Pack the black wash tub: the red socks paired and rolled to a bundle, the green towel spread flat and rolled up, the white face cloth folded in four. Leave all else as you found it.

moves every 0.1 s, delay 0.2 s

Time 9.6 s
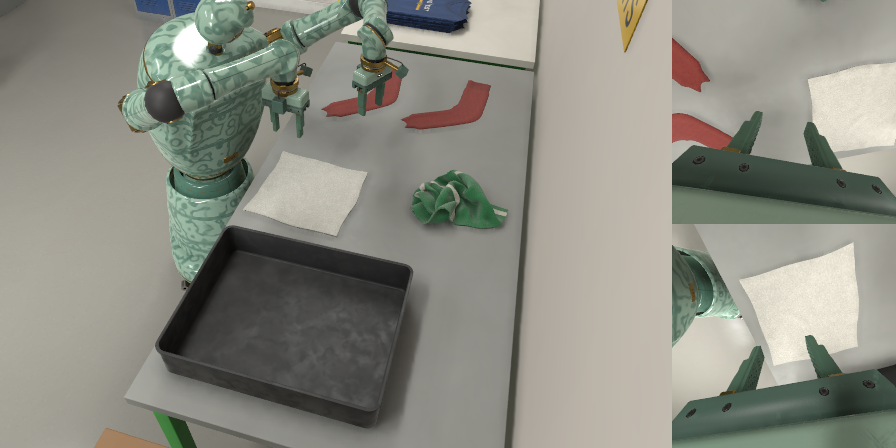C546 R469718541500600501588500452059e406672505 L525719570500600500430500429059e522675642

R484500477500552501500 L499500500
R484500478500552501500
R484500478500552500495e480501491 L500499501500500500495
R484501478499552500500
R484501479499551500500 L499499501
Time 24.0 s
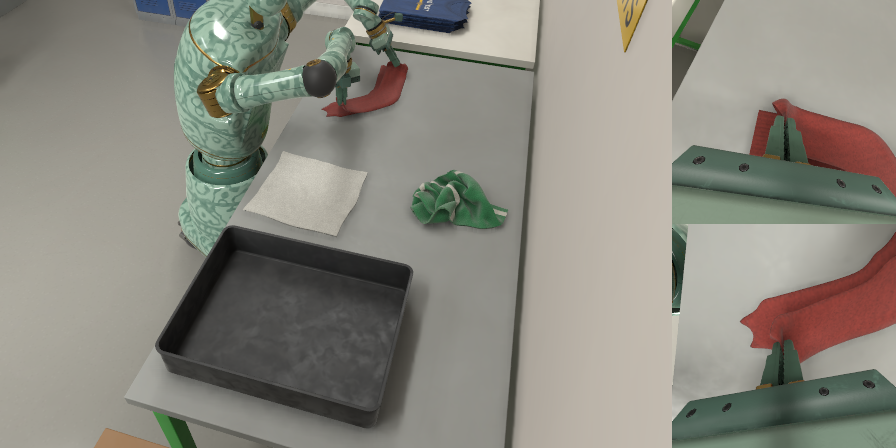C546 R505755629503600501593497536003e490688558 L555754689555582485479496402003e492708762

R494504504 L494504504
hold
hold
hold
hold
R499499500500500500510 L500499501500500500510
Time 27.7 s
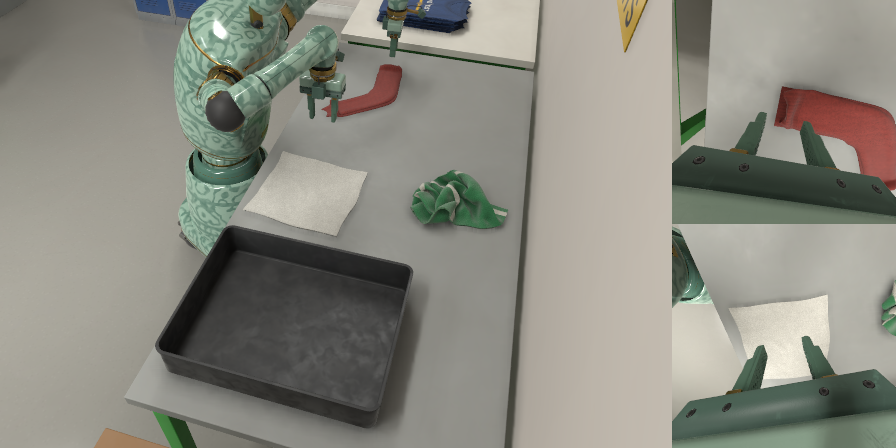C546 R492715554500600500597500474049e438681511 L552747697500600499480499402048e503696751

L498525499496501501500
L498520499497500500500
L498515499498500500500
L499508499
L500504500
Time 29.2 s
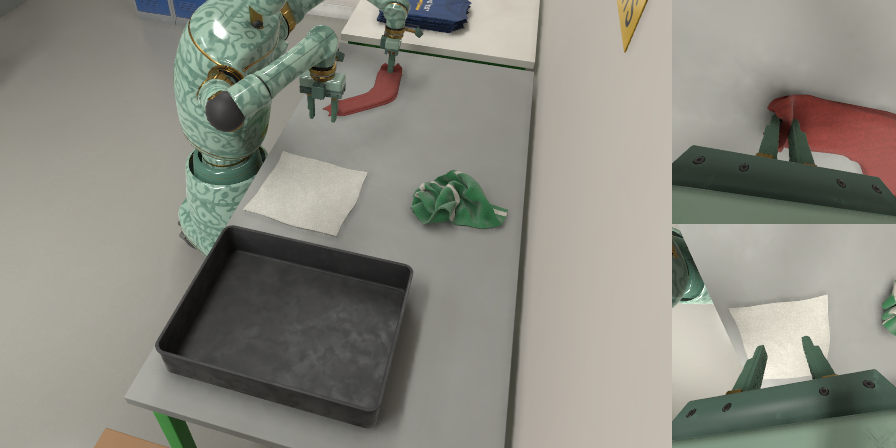C546 R492715554500600500597500474049e438681511 L551762693498600492479492403008e504703752

L499502498
hold
hold
L500495501504501500500
L500488502509502498500
L500480502515503497500
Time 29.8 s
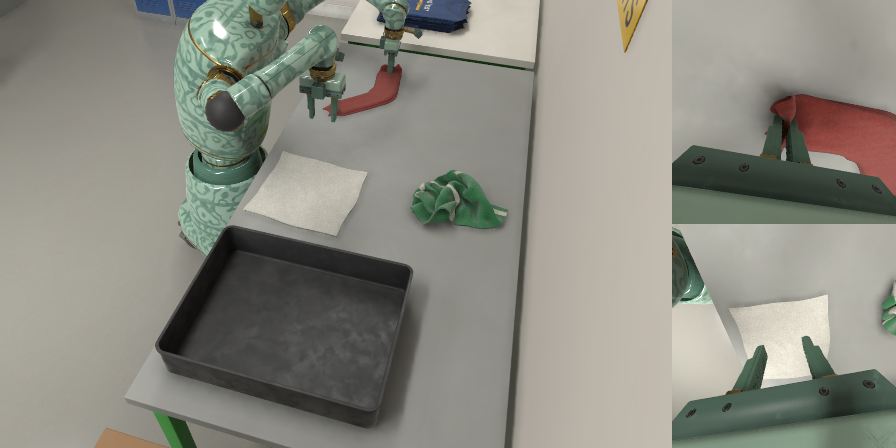C546 R492715554500600500597500474049e438681511 L550762691499600492479492403008e505703752

L500476502519503496500
L498483495523504494500
L496493487527504493500
L495501482527504492500
L494505480525504492500
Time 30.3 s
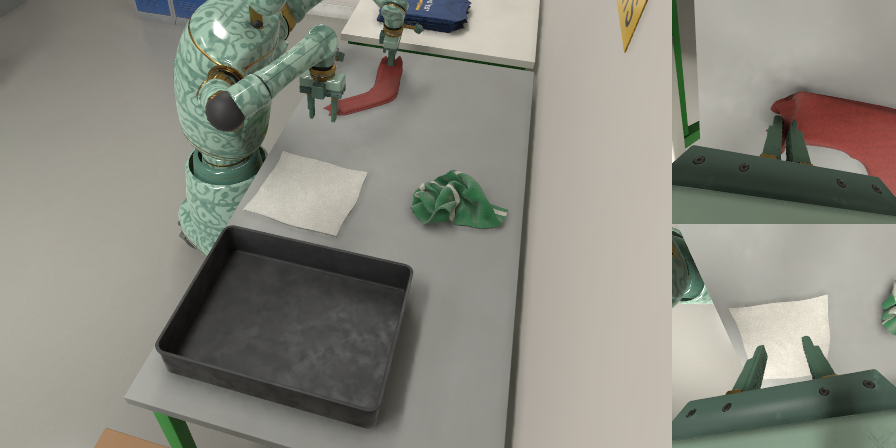C546 R492715554500600500597500474049e438681511 L550754691505598520474521406008e511693742

L494508482523504493500
L495510483521503493500
L496509486516502494500
L496507489512502496500
L497504494506501498500
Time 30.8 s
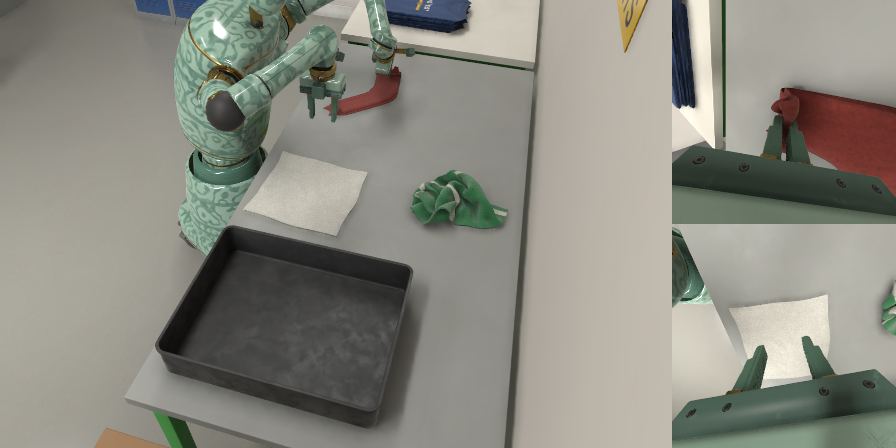C546 R492715554500600500597500474049e438681511 L548757682520578560474563427007e522685714

L498501497502500499505
L499499499
L500498500500500500504
L500497501
L500498501499500500509
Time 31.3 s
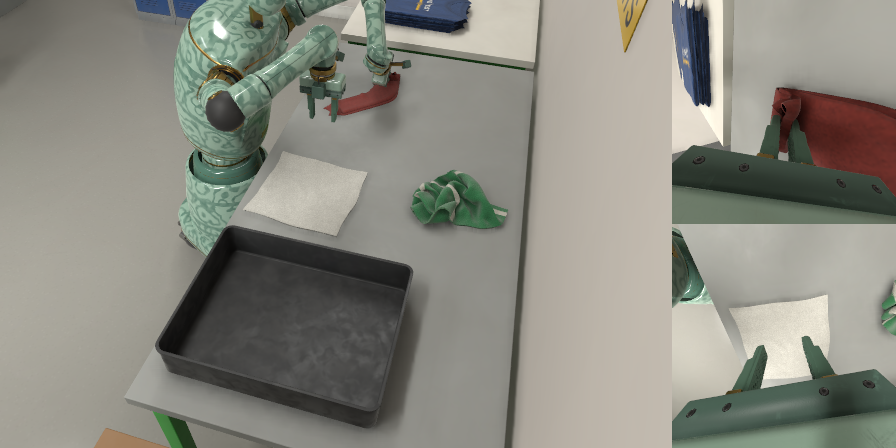C546 R492715554500600500597500474049e438681511 L547759679524569568476572435012e524685704

L500497501
L499496500497500501511
L498485494484500506500
L498477490469499511509
L505476501461497513500
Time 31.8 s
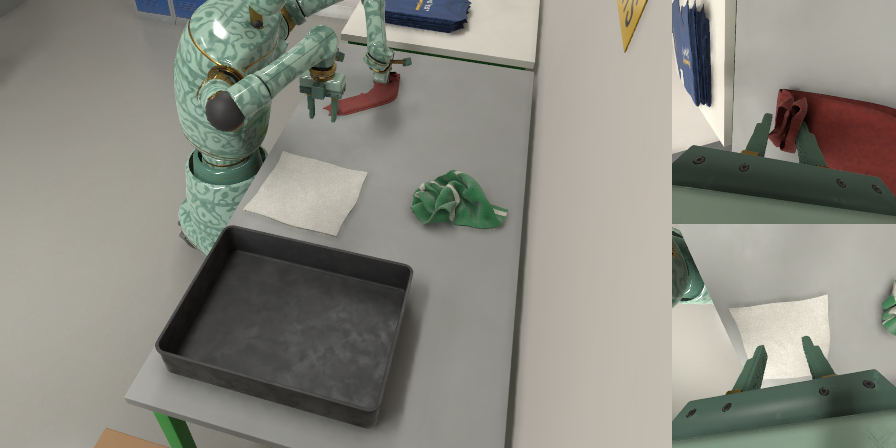C546 R492715554500600500597500474049e438681511 L547757679524571567476571433035e523684705

L512482514460495513504
L514488518466495511500
L511491515475497508500
L506494508486498504500
hold
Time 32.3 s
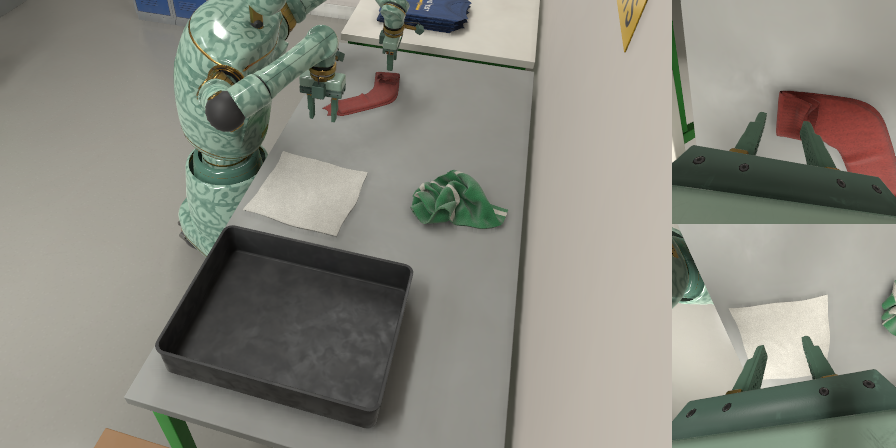C546 R493715554500600500597500474049e438681511 L550747681503599512472513405048e514692738

hold
hold
L494509500498500500497
L489519500496499501496
L488528500495498501500
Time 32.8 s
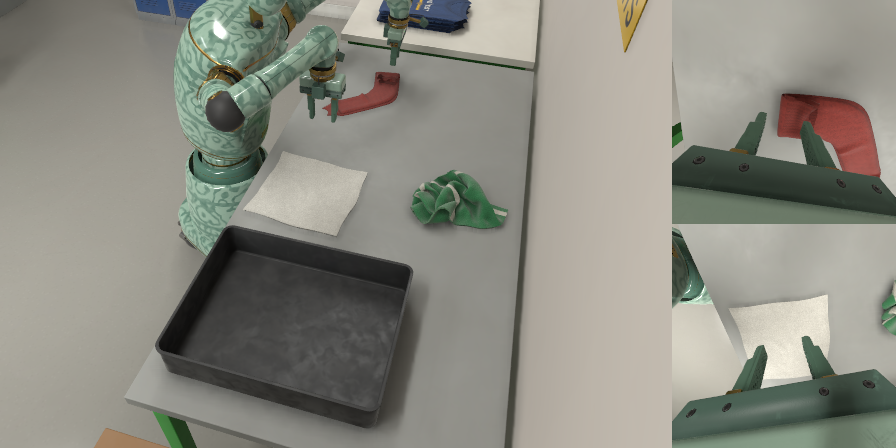C546 R492715554500600500597500474049e438681511 L552746683499600500473500404048e511695742

L490531500495498501500
L493526500495499501500
L497517500497500500489
L499508498
L498502496499500500489
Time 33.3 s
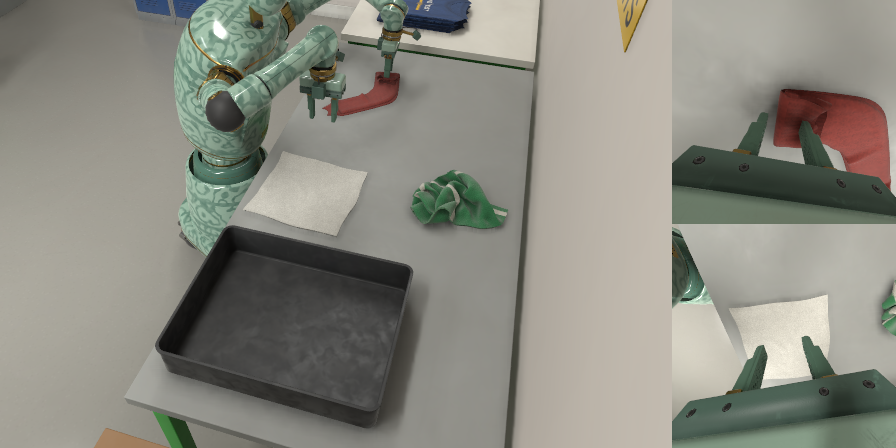C546 R493715554500600500597500474049e438681511 L547759682498600492475491403044e509703748

L498500495
L499500496500500500490
L499500496501500500490
L498500496501500500493
L498500495500500500493
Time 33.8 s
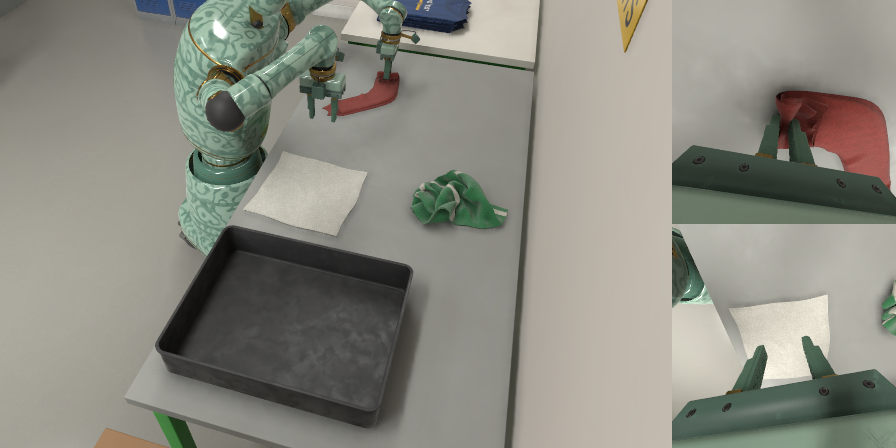C546 R492715554500600500597500474049e438681511 L547761681498599490475490404014e509704748

L499500496
L499498498501500500500
L500494501503501499500
L500485501509505497500
L500476499516509495500e510472479
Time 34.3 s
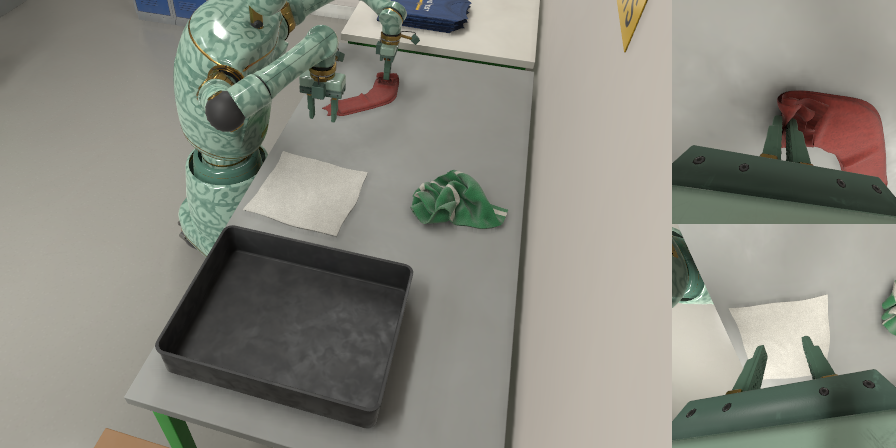C546 R492715554500600500597500474049e438681511 L546760679498600491475490404007e510704746

L498474495520511493500
L497478492522511492500
L494489487523510490500
R500500500 L492500482523509489500
L490506480522509489500
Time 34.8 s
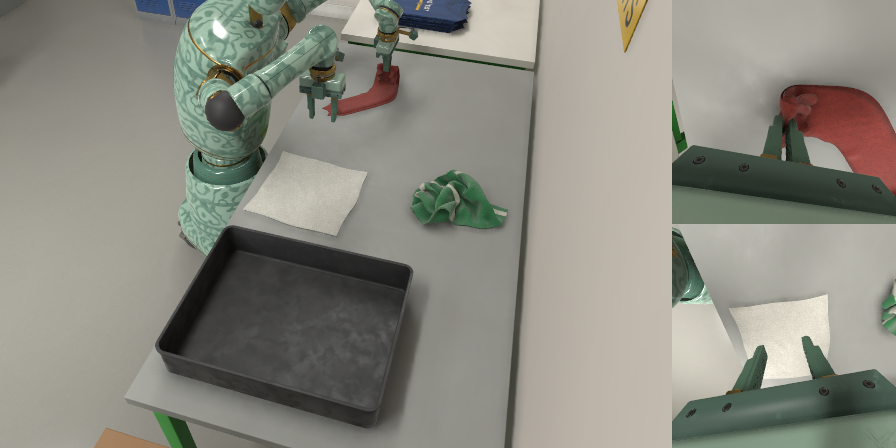C546 R492715554500600500597500474049e438681511 L546750678508598518462520410007e515691735

L490509480520508489500
L491512482518507489500
L492514484516506490500
L493513486513505492500
L494510489510503494500
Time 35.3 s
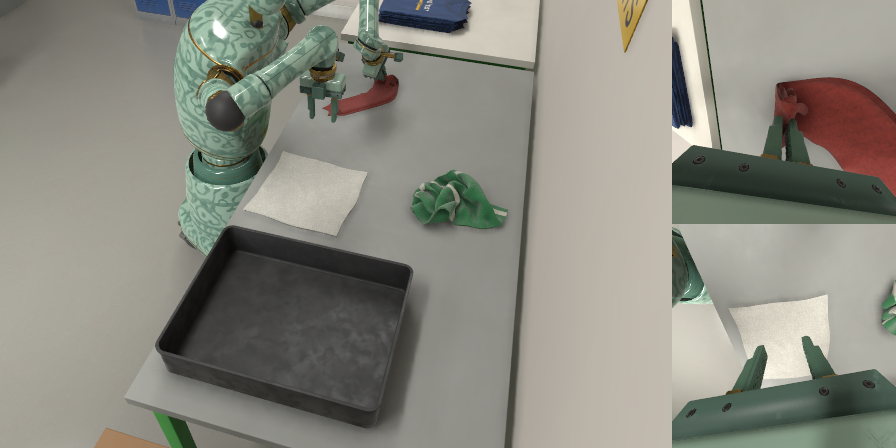C546 R493715554500600500597500474049e438681511 L541754668532580551458560432007e522682707

L496505494505502497500
L497502497502501499503
L499500500500500500500
L500498500500500500509
L500497500
